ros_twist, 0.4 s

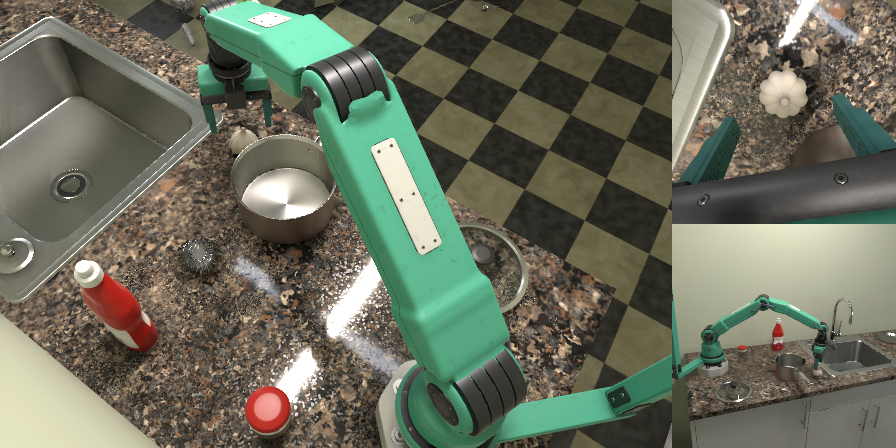R 557 224 75, 0 0 -100, 0 -100 0, 88. Camera -121 198 791, 51 -13 -85, -18 -98 4

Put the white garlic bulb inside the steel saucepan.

twist: {linear: {x: 0.003, y: 0.001, z: -0.101}, angular: {x: 0.00, y: 0.00, z: 0.00}}
gripper: {position: 0.088}
